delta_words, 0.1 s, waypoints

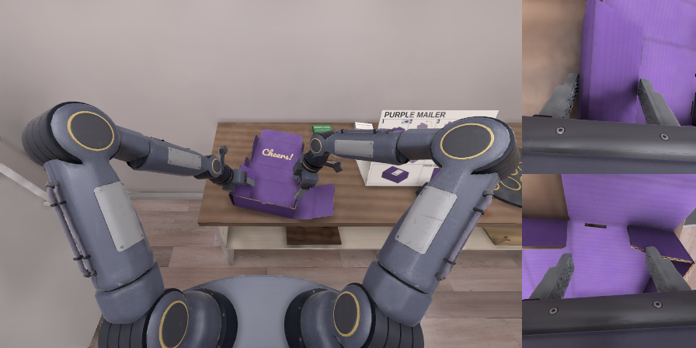R 134 637 437, -24 97 -1, -1 -1 -100, 81. L -69 654 461, 41 85 34, 91 -35 -22, 66. Base. Head 0 52. Camera 1512, 0 79 61, 100 0 0

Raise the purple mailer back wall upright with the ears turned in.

R right 1 down 9 tipaway 1 tipright 1 open 1 L left 10 up 13 away 3 tipright 2 open 6 B500500500 E495500
